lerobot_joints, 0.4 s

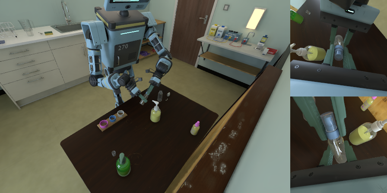R joints 26 15 -15 112 -156 65 -52, 531 -156 887, 69 37 -62, 72 -41 56, 30. L joints 67 7 -57 81 64 -61 104, 517 -122 930, 14 -71 -69, -73 40 -56, 22. Torso joints 479. Base. Camera 1074 -636 1545, -57 50 -65, 63 77 4
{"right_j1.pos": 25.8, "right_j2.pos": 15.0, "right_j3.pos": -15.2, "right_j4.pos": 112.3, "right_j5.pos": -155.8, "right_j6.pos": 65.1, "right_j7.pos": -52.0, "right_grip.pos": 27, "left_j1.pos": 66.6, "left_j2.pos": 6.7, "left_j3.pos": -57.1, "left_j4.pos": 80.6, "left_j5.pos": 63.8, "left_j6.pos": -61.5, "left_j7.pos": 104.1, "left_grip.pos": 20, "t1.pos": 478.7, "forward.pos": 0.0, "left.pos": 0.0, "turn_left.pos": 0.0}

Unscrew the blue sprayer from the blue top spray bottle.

{"right_j1.pos": 25.8, "right_j2.pos": 15.0, "right_j3.pos": -15.2, "right_j4.pos": 112.2, "right_j5.pos": -155.6, "right_j6.pos": 64.8, "right_j7.pos": -52.3, "right_grip.pos": 19, "left_j1.pos": 61.9, "left_j2.pos": 3.2, "left_j3.pos": -49.3, "left_j4.pos": 80.4, "left_j5.pos": 58.8, "left_j6.pos": -66.8, "left_j7.pos": 145.1, "left_grip.pos": 29, "t1.pos": 478.7, "forward.pos": 0.0, "left.pos": -0.1, "turn_left.pos": 0.0}
